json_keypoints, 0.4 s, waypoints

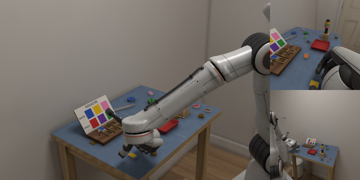R 449 293 43, 49 10 -86, 22 -97 1, 22, tips 23 36 155, 24 97 156, 9 62 105, -14 57 94, -30 55 85. Camera -341 874 739, 72 -56 -42, -62 -78 -3
{"arm": {"points": [390.1, 280.6, 146.9, 444.7, 313.3, 43.1, 454.0, 272.7, 43.5], "thumb": [23.5, 36.3, 154.7], "index": [23.9, 96.9, 156.3], "middle": [8.7, 61.7, 105.2], "ring": [-13.8, 57.3, 93.5], "little": [-30.1, 55.2, 84.8]}}

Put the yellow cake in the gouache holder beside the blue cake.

{"arm": {"points": [382.7, 280.0, 139.3, 436.6, 313.6, 35.3, 446.0, 272.4, 35.4], "thumb": [23.9, 35.7, 153.9], "index": [23.8, 96.6, 156.1], "middle": [8.6, 61.7, 105.4], "ring": [-14.0, 58.1, 92.6], "little": [-29.7, 55.2, 85.0]}}
